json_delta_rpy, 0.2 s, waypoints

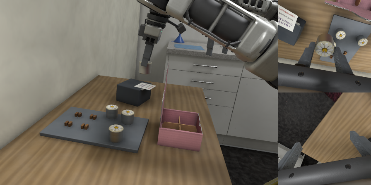R 389 -108 242, 0 0 -100, 0 100 0, 110. L 467 213 214, 14 11 -98, -63 78 0, 43. Base. Camera -68 733 374, 69 -64 -35, -66 -75 7

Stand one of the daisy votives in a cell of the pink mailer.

{"right": {"position": {"x": -0.1, "y": 0.1, "z": 0.3}}, "left": {"position": {"x": -26.3, "y": -45.9, "z": 12.6}, "rotation": {"roll": -0.2, "pitch": 0.2, "yaw": -0.1}, "grip": 0.37}, "base": {"forward": 0.1, "left": -0.1, "turn_left": 0.0}}
